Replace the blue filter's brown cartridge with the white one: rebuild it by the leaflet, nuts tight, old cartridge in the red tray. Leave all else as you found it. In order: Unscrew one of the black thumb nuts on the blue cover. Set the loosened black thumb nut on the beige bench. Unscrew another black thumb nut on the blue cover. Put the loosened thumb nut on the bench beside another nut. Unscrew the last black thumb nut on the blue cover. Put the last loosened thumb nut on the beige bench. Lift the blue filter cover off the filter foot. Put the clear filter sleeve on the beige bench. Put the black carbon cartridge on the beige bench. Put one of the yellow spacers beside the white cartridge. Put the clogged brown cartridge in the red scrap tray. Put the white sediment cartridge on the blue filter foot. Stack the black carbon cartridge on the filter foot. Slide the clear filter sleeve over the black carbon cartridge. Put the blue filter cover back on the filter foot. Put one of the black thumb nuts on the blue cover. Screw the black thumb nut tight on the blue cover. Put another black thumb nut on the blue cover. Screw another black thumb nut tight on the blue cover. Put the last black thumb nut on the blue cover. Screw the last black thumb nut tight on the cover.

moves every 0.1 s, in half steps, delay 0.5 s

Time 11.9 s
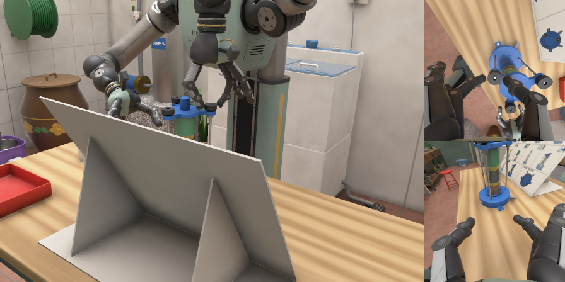C521 R455586504557534426421500439071t500455645i523601630m500543647r477602629e403571632 L500557462500600500406500466030t500525644i523409638m500477646r477410639e570460474

L502498503500606500500t500495500m500505500r500498498
L501498502500600500500m500505500
L499498503500562500500t500495500m500505500
L499498503498514501500t500499500m500502499
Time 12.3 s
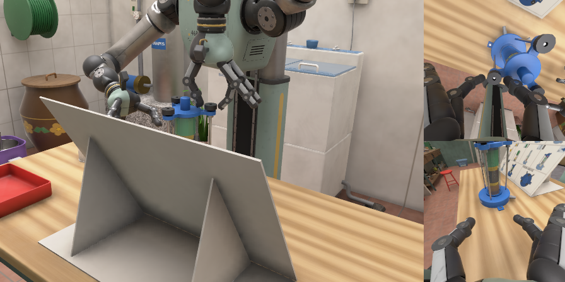C521 R455586504557534426421500439071t500455645i523601630m500543647r477602629e403571632 L500557462500600500410500543032t500526645i523399631m500476647r477400632e569457475

L501498502498460501500t500496498i500499499m500510496r500502502e503512489
L501498502500416500500t500490496i500502501m500519492r500506505
L502498503500398500500t500489496i500505504m500520492
L500496504500394500500t500487495i500506505m500522491r500506505
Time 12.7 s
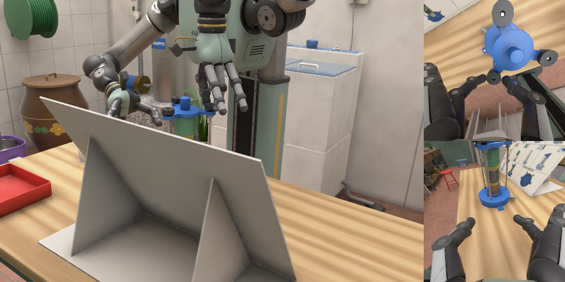C521 R455586504557534426421500439071t500455645i523601630m500543647r477602629e403571632 L500557462500600500462500592026t500522645i523400632m500478647r477398629e568455478

L500498504500394500500t500485494i500505503m500524490r500506505
L500498504500394500500t500484493i500503502m500527488r500507505
L500496504499394498500t500482492i500502502m500529486r500507505
L500496504499394498500i500506503r500507504
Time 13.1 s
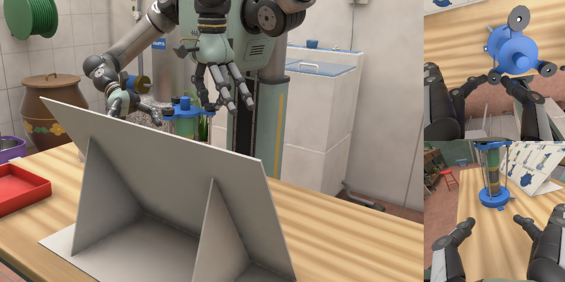C521 R455586504557534426421500439071t500455645i523601630m500543647r477602629e403571632 L500557462500600500430500572022t500520644i523403634m500481646r477401632e569456477

L500498504500394500500i500504502r500507504
L502498503498394501500i500501501e502516487
L502496503500394500500r500506503
L502498503500394500500
